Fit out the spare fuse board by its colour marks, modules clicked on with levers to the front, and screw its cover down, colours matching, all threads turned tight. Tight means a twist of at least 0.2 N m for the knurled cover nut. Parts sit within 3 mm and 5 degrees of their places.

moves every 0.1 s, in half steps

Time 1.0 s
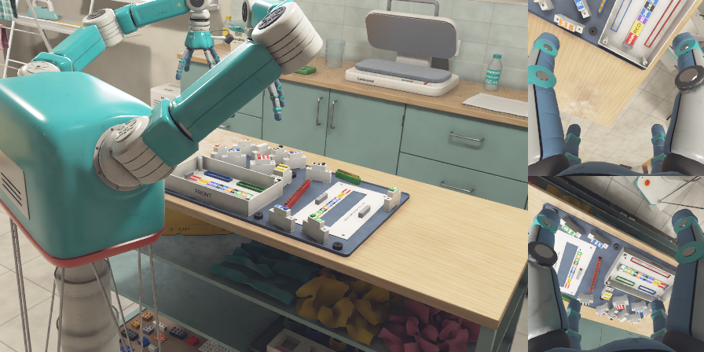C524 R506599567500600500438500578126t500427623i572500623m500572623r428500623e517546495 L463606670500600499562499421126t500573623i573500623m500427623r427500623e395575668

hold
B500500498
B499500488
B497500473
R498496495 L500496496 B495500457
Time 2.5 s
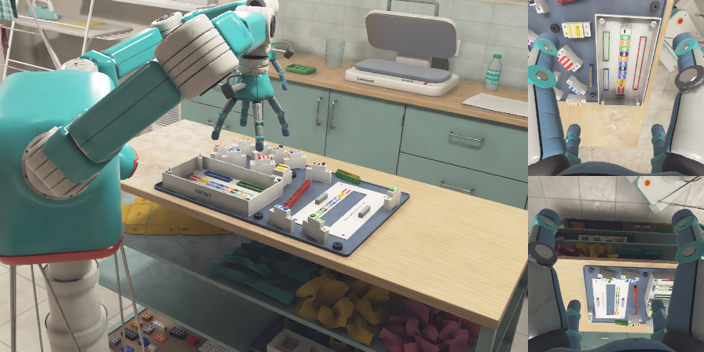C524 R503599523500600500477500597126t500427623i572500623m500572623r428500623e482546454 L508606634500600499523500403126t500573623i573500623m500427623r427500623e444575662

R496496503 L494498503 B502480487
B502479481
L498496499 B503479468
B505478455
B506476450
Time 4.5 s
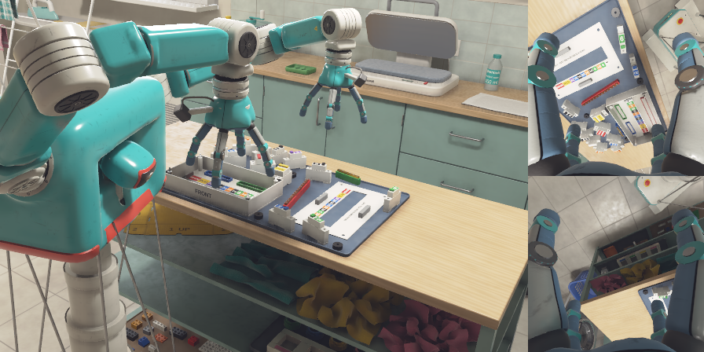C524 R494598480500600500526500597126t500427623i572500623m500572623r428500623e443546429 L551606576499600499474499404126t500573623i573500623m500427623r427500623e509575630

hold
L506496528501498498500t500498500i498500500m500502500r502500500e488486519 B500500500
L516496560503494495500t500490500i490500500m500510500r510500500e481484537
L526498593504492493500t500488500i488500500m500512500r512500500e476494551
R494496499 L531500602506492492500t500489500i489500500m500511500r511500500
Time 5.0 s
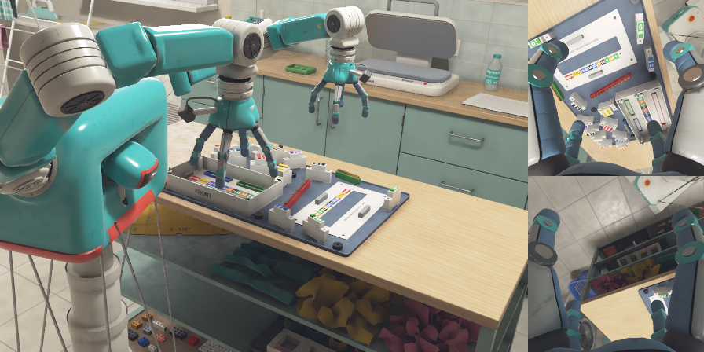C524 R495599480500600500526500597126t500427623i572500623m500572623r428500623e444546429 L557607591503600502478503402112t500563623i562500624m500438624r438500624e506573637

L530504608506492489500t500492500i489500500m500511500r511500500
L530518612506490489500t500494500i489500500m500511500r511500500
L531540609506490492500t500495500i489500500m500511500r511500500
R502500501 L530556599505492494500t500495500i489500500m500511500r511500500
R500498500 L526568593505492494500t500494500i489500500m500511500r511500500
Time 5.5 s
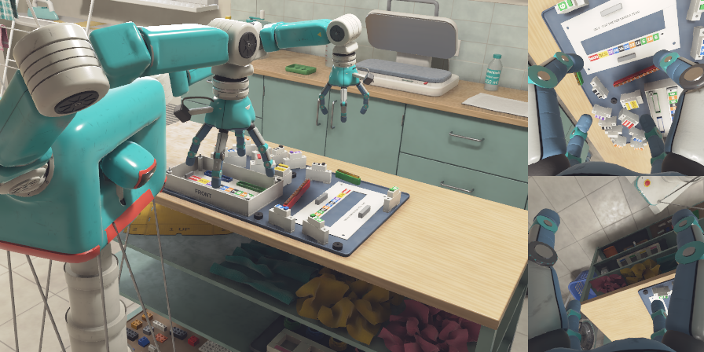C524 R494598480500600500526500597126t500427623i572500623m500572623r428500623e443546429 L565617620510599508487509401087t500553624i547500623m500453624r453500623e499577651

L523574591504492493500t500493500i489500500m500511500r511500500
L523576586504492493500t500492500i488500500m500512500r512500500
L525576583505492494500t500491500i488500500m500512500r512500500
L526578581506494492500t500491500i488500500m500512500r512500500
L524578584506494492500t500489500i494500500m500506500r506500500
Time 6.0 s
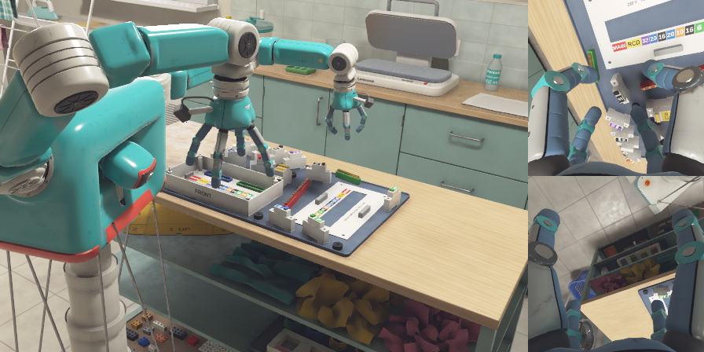C524 R494598480500600500526500597126t500427623i572500623m500572623r428500623e443546429 L572639643516598514494515401058t500541624i531500624m500469624r469500624e495586659

L524578584505492494500t500488500i494500500m500506500r506500500
L525576583505492494500t500487500i496500500m500504500r504500500
L526576581505494494500t500495498i490500497m500510497r510500497
L522572579505494494500t500483493i473500487m500527487r527500487
L517558563505494496500t500494499i493500498m500507498r507500498
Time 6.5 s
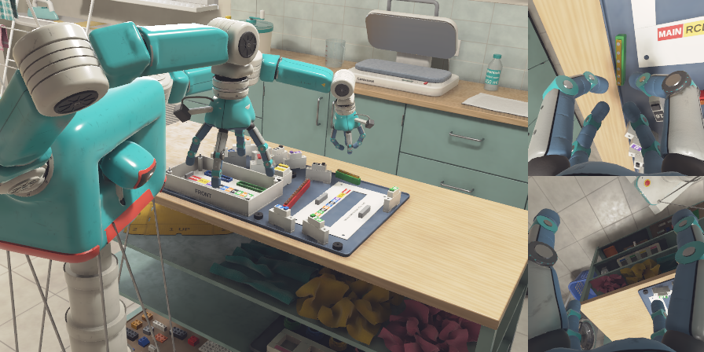C524 R494598480500600500526500597126t500427623i572500623m500572623r428500623e443546429 L578660666519596520502520402023t500522620i514500618m500486618r486500618e496596659

L513540545505496496500t500486496i486500494m500514494r514500494
L506518523t500505503i511500505m500489505r489500505
L501504507t500506503i513500505m500487505r487500505
hold
L498496499
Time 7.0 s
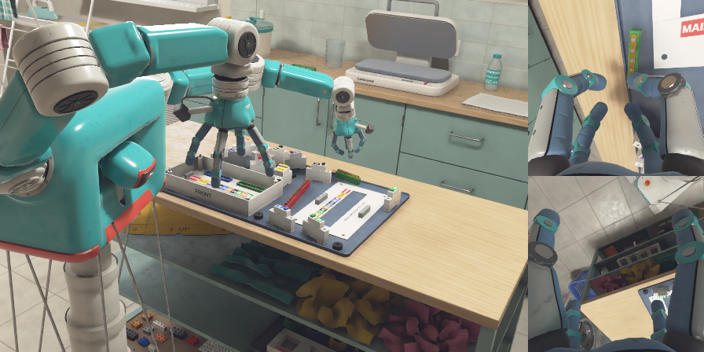C524 R494598480500600500526500597126t500427623i572500623m500572623r428500623e443546429 L580665670520596521503521402035t500525623i524500623m500477623r477500623e498600658

hold
hold
L497494501
L497492501
hold
hold
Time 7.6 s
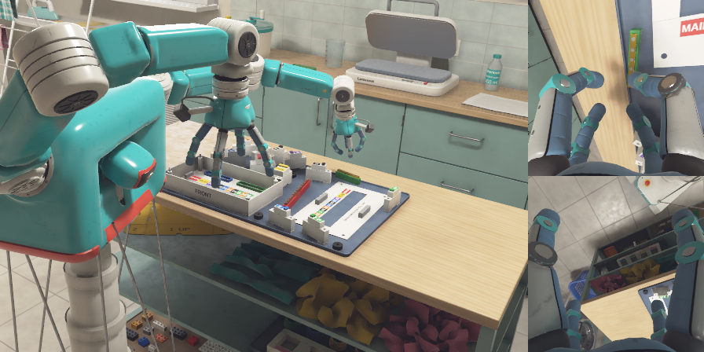C524 R494598480500600500526500597126t500427623i572500623m500572623r428500623e443546429 L580664670520596521503521402037t500525624i525500623m500475623r475500623e498599658

hold
L495512502498500499500
L492528503497500501500
L492546503
L497558501
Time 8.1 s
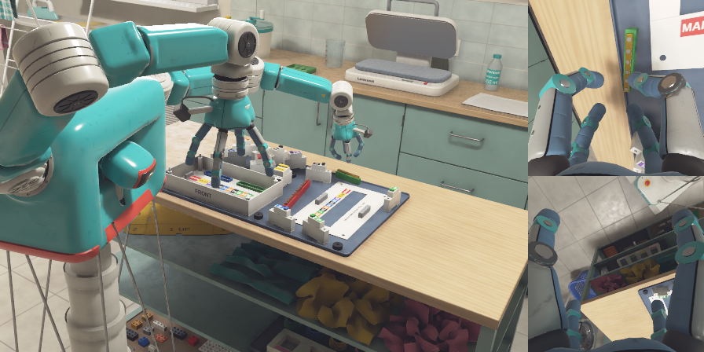C524 R494598480500600500526500597126t500427623i572500623m500572623r428500623e443546429 L579670671520596520503520402038t500525624i525500623m500475623r475500623e497602658

L498562499
L498558499
L500542500
L500526500
L498512499
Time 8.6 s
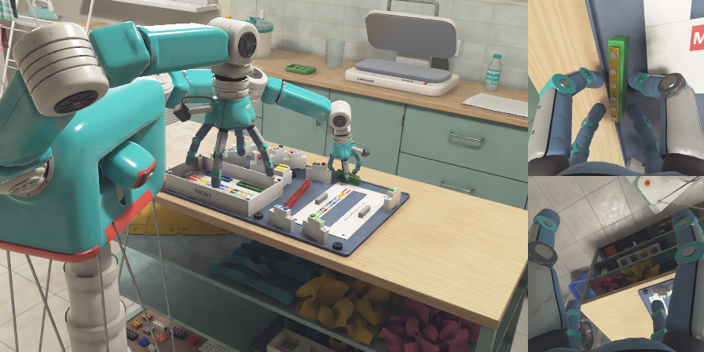C524 R494598480500600500526500597126t500427623i572500623m500572623r428500623e443546429 L579684670520596520503520402038t500525624i525500623m500475623r475500623e499610655

hold
hold
Lt500495500i496500500m500504500r504500500
Lt500487500i488500500m500512500r512500500
Li488500500m500512500r512500500
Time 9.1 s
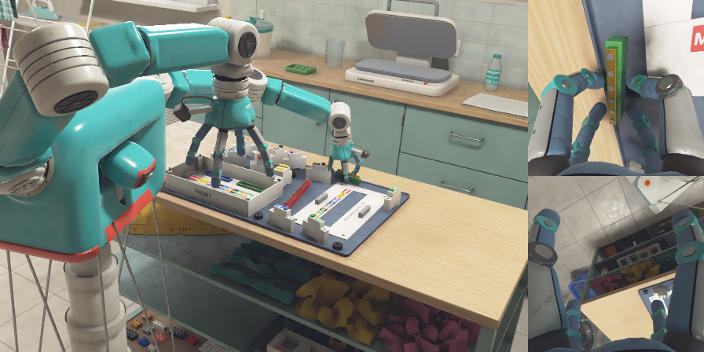C524 R494598480500600500526500597126t500427623i572500623m500572623r428500623e443546429 L579685670520596520503520402034t500523624i524500623m500476623r476500623e499610655

Lt500495497i492500497m500508497r508500497
Lt500490494i485500492m500515492r514500492
Lt500484490i477500485m500523485r522500486
Lt500483490i477500486m500523486r524500485
Lm500521488
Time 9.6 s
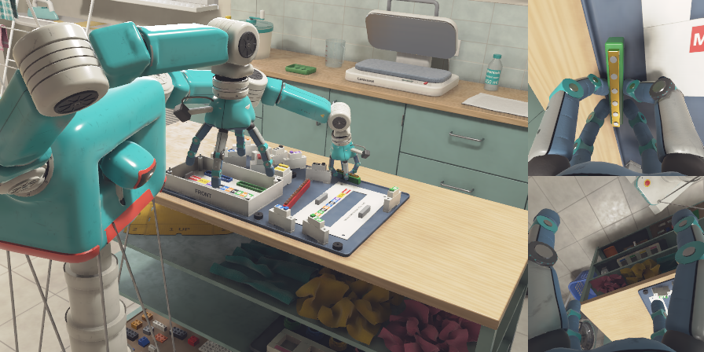C524 R494598480500600500526500597126t500427623i572500623m500572623r428500623e443546429 L579685670520596520503520402017t500515622i515500621m500485621r483500623e499610655

Li480500489m500519489
hold
hold
L499474502
L499448502
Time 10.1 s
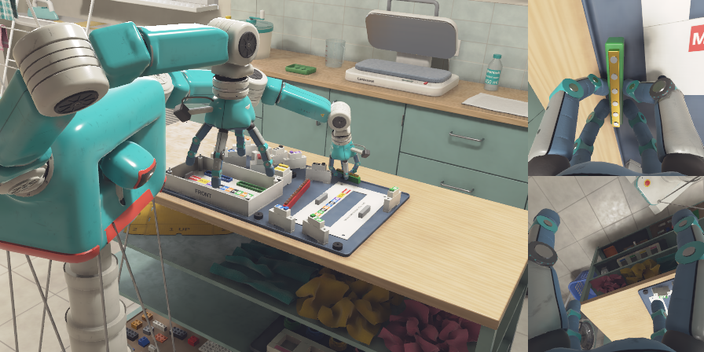C524 R494598480500600500526500597126t500427623i572500623m500572623r428500623e443546429 L578684670520596520503520402017t500515622i515500621m500485621r483500622e499609655

L499426502
L498416499
L497428501
L497450501
L498474499i480501489m499519489r523501485
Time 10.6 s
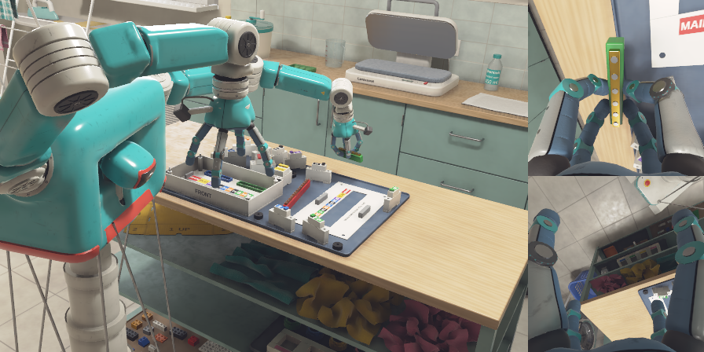C524 R494598480500600500526500597126t500427623i572500623m500572623r428500623e443546429 L579665671520596520503520402017t500515622i515500621m500485621r484500622e497600659

L498490499i480501489m499519489r523501485
Li480502489m499519489r523501485
Li480502489m499519489r523502485
Li480502489m499519489r523502485
Li480502489m499519489r524502485
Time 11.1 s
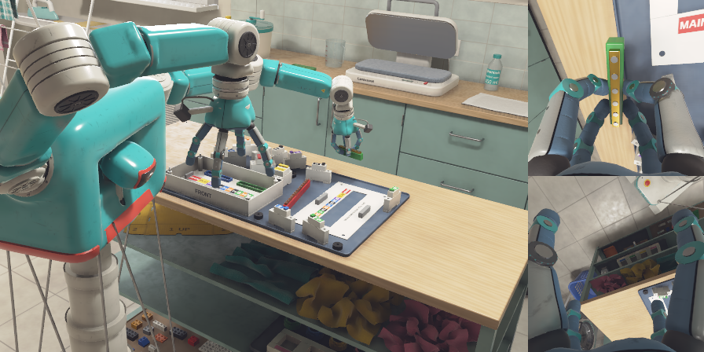C524 R494598480500600500526500597126t500427623i572500623m500572623r428500623e443546429 L579664671520596520503520402017t500515622i515500621m500485621r484500622e497599659

Li480502489m499519489r524502485
L499498502i480502489m499519489r524502485
Li480502489m499519489r524502485
R499498502 Li480502489m499519489r524502485
Li480502489m499519489r524502485
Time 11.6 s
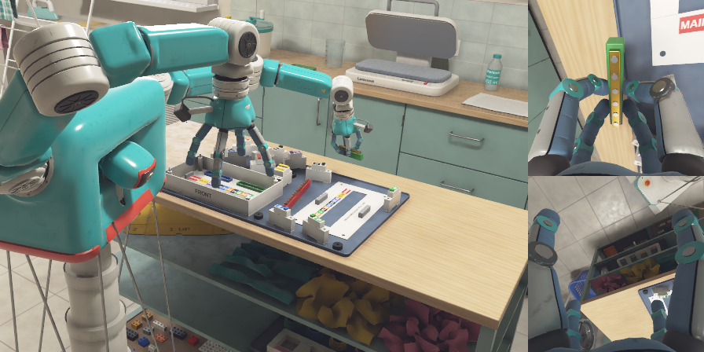C524 R494598480500600500526500597126t500427623i572500623m500572623r428500623e443546430 L579664671520596520503520402017t500515622i515500621m500485621r484500622e497600659

Li480502489m499519489r524502485
Li480503489m499519490r524503485 B495500500
Li480503489m498519490r524503485 B483499500
Li480503489m498519490r524503485 B470500497
L489492503i480503489m498519489r524503485 B462502489
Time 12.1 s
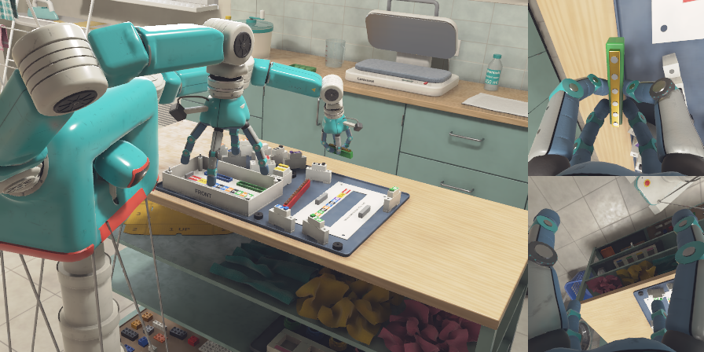C524 R489599484499600500524500597126t500427623i572500623m500572623r428500623e438546432 L569665676519596521505520402017t500515622i515500621m500485621r484500622e487599662

Li480503489m498519489r524503485 B465502489
Li480503489m498519489r524503484 B477502491
Li480503489m498519489r524503484
Li480503489m498519489r524503484
Li481503489m498519489r524503484
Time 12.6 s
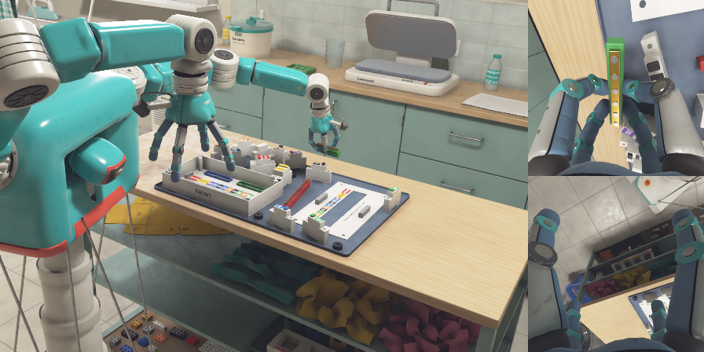C524 R478599484500600500526500597126t500427623i572500623m500572623r428500623e426546433 L562665674520596520503520402017t500515622i515500621m500485621r484500622e480600663

Li481503489m498519489r524503484
Li481503489m498519489r524503484
Li481503490m498519490r524503484
Li481504490m498519490r524503484
Li481504490m498519490r524503484
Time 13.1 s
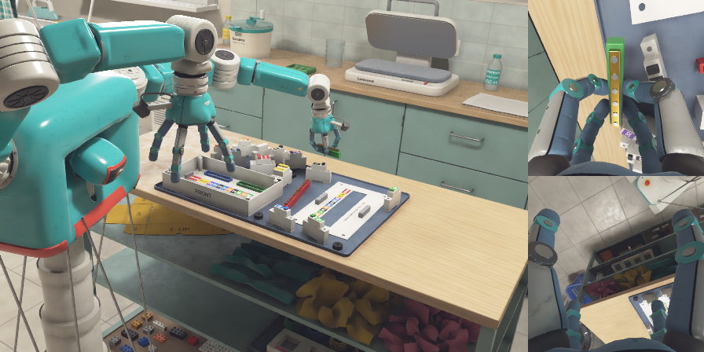C524 R477599484500600500526500597126t500427623i572500623m500572623r428500623e426546433 L562665674520596520503520402017t500515622i515500621m500485622r484500622e480600662

Li481504490m498519490r524503484
Li481504490m498519490r524503484
L488492496i481504490m498519490r524503484 B500500500
L464482486500498500500t500484491i481504490m498519490r524504484
L436480476500494500500i481504490m498519490r524504484
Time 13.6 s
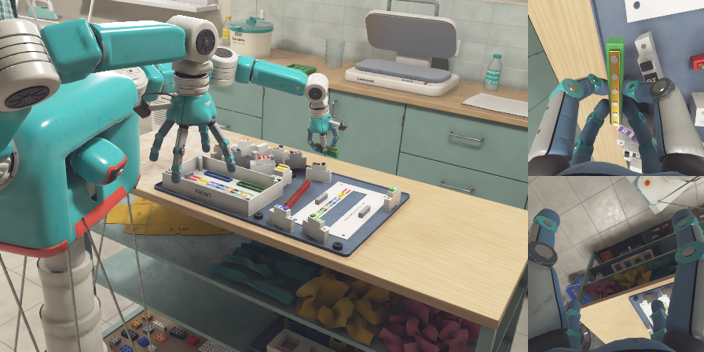C524 R477599484500600500526500597126t500427623i572500623m500572623r428500623e426546433 L559663673520596520503520402017t500515622i516500621m500485622r484500622e477597666

L408488464500492500500i481504490m498519490r524504484
L394498456500490500500i481504490m498519490r525504484
L389506454499490502500i481504490m498519490r525504484
L387510453497490501500t500484490i481504490m498519490r525504483
L386512450497492501500i481504490m498519490r525504483
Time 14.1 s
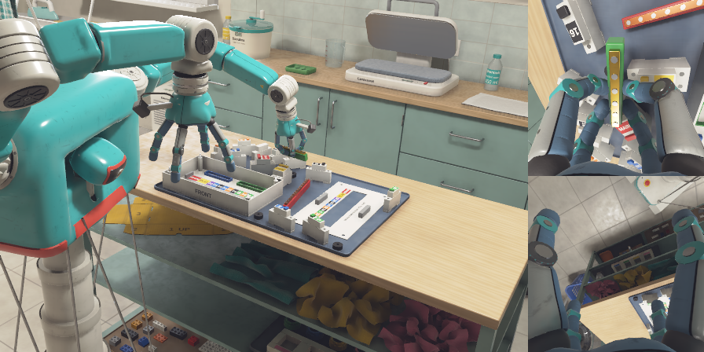C524 R477598484500600500526500597126t500427623i572500623m500572623r428500623e426546434 L531663661518596522512520403017t500515622i516500621m500485622r484500622e459587678

L388514451499492502500i481504490m498518490r525504483
L388516451500490500500i481504490m498518490r525504483
L399514456500490500500i481504490m498518490r525504483
L421510466499494502500i481504490m498518490r525504483
L447506477499496502500i481504490m498518490r525504483
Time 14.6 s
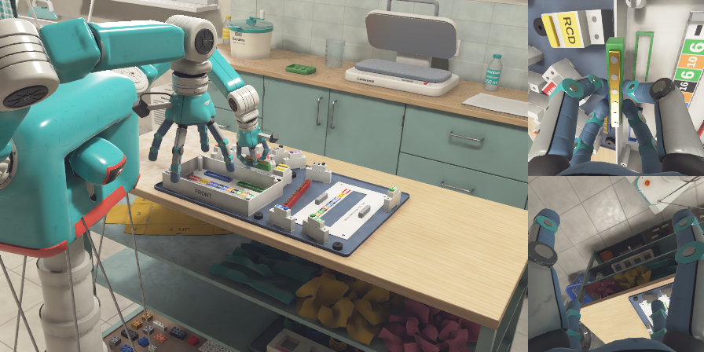C524 R477598484500600500526500597126t500427623i572500623m500572623r428500623e426546434 L504667649517596523519520404017t500515622i516500621m500485622r484500622e449582682

L473502491i481504490m498518490r525504483
Li481504490m498518490r525504483
Li481504490m498518490r525504483
Li481504490m498518490r525504483
L501502498i481504490m498518490r525504483
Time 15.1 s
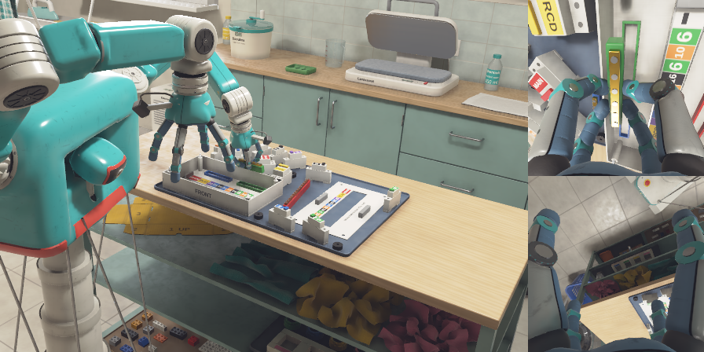C524 R477598484500600500526500597126t500427623i572500623m500572623r428500623e426546433 L501668647516596523520520404017t500515622i516500621m500485622r484500622e448582682

L503512495499500502500i481504490m498518490r525504483
L505526496500502504500i481505490m498518490r525504483
L504540497t500483490i481505490m498518490r525504482
L500546500i481505490m498518490r525504482
L497536501i481505490m498518490r525504483
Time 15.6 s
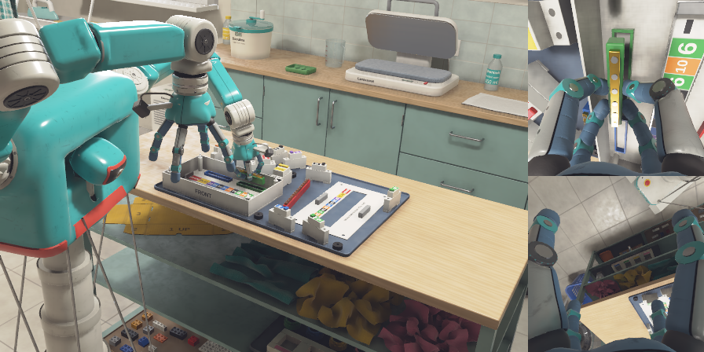C524 R477598484500600500526500597126t500427623i572500623m500572623r428500623e426546433 L501678647514596523519520404017t500515622i516500621m500484622r484500622e453587681

L497522501i481505490m498518490r525504483
Li481505490m498518490r525504483
Li481505490m498518490r525504483
Li482505490m498518490r525504483
Li482505490m498518490r525504483
L500500500i482505490m498518490r525504483
L500504500i482505490m498518490r525504483
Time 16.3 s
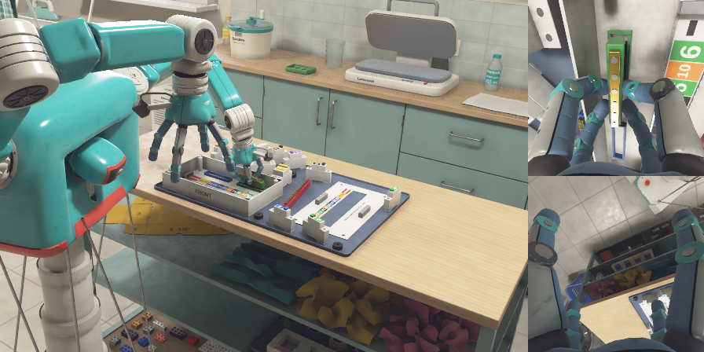C524 R477598484500600500526500597126t500427623i572500623m500572623r428500623e426546433 L501680647514596523519520404017t500515622i516500621m500484622r484500622e454589681

L498506499i482505490m498518490r525504483
L498504499i482505490m498518490r525504483
Li482505490m498518490r525504483
Li482505490m498518490r525504483
Li482505490m498518490r525504483
Li482505490m498518490r525504482
Li482505490m498518490r525504482
L499498502i482505490m498518490r525505482
L499500502i482505491m498518491r525505483
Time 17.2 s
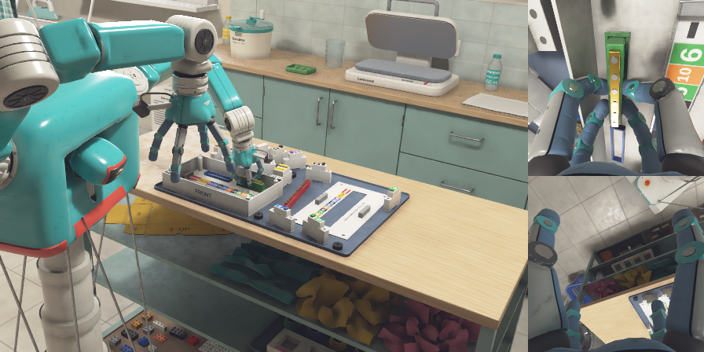C524 R477598484500600500526500597126t500427623i572500623m500572623r428500623e426546433 L501681647514596523519520404017t500515622i516500621m500484622r484500622e455589681

L499502502503498499500t500490495i489503495m498511495r516502491
L499502502t500498499i498501499m500502499r503501499
Lt500501500i501500500m500499500r499500500
Lt500502500i502500500m500498500r497500500
Lt500503500i503500500m500497500r497500500
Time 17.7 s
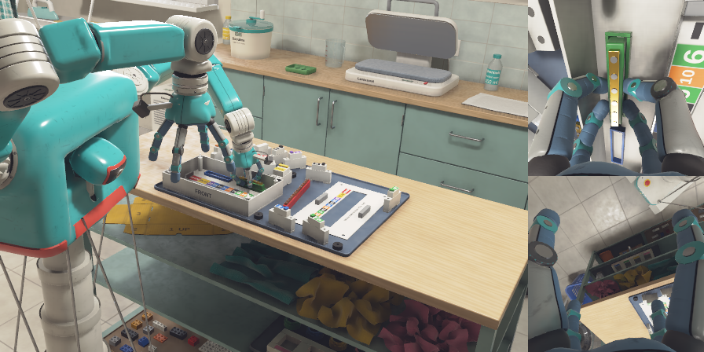C524 R477598484500600500526500597126t500427623i572500623m500572623r428500623e426546433 L501682647514596524520521404022t500517623i518500622m500482622r482500622e455590681

Lt500503500i503500500m500497500r497500500
Li503500500m500497500r497500500
hold
Lm500499500r499500500
Li502500500
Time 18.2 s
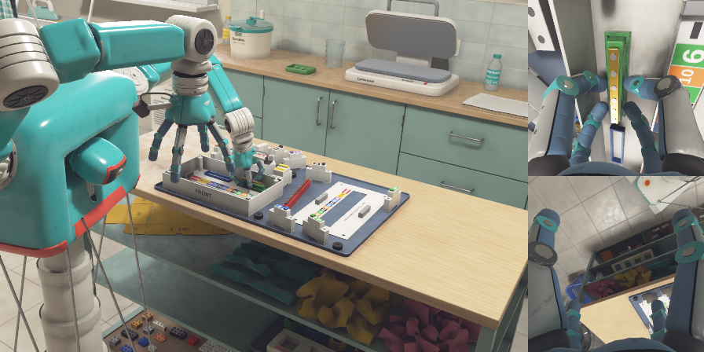C524 R477598484500600500526500597126t500427623i572500623m500572623r428500623e426546433 L501682647514596524520521404028t500520623i521500622m500479622r479500622e455590681

hold
hold
L498492499
L500482500
L506464497497504501500
L514448494496510503500t500503500i502500500m500497500r498500500
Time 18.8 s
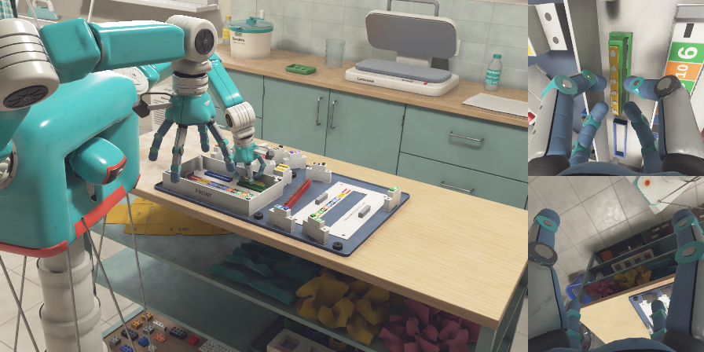C524 R477598484500600500526500597126t500427623i572500623m500572623r428500623e426546433 L503677646514596523517520404028t500520623i522500622m500479622r479500622e454588681

L536444487490536511500t500504500i503500501r497500500
L555450481482566518500t500504500m500496501r496500501
L571460476479578523500t500503500i502500501e527502487
L577472473484580526500i502500501e557518473
L576482472488582528500
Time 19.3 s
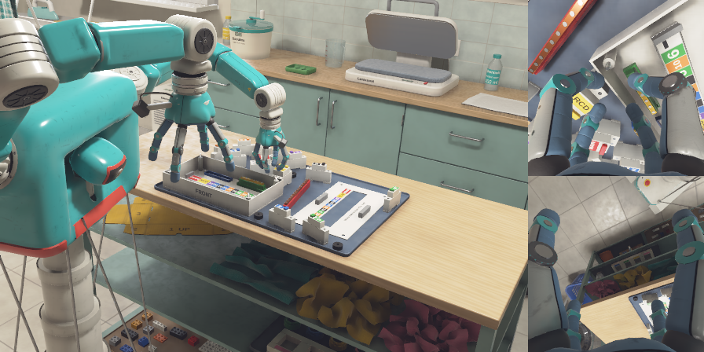C524 R477598484500600500526500597126t500427623i572500623m500572623r428500623e426546433 L520666640503600502455503411037t500525623i525500623m500475623r475500623e459587678

L570490473492582529500m500499500r499500500
L569494475498582530500
L569496475503578529500
L557496478504562522500
L539498486503544515500
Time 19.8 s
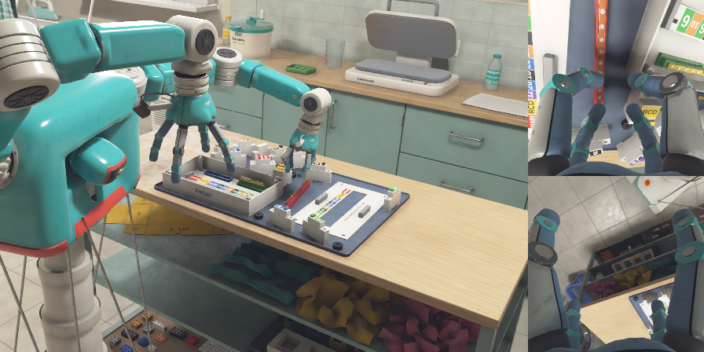C524 R477599484500600500526500597126t500427623i572500623m500572623r428500623e426546433 L537666633479597507411484458037t500525623i525500623m500474623r474500623e482598660

L518498496503522506500
L504496500
hold
L497498501500500500500
hold
L499502502
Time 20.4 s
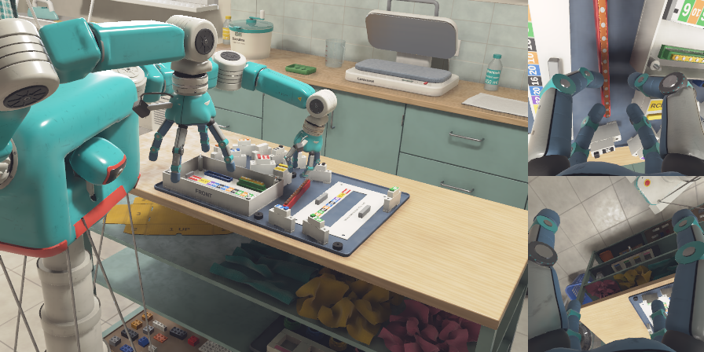C524 R477598484500600500526500597126t500427623i572500623m500572623r428500623e426546433 L538666633477597510409482463038t500525623i525500623m500474623r474500623e485599656

L499518502
L499540502
L499560502499500502500
L499572502
L499560502
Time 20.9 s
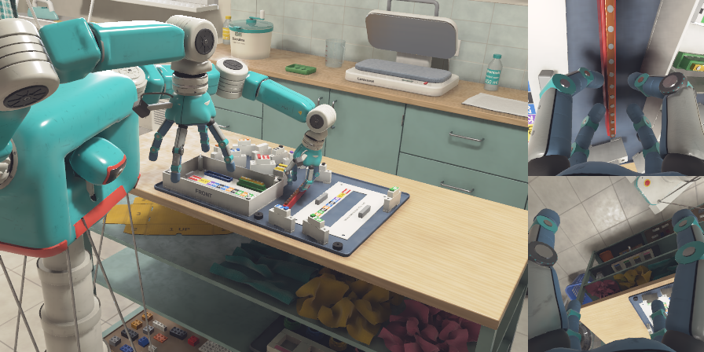C524 R477598484500600500526500597126t500427623i572500623m500572623r428500623e426546433 L538679633476597509409481463038t500525623i525500623m500474623r474500623e486606654

L499540502
L499518502
hold
hold
L498496499t500497501i495500500m500504500r504500500
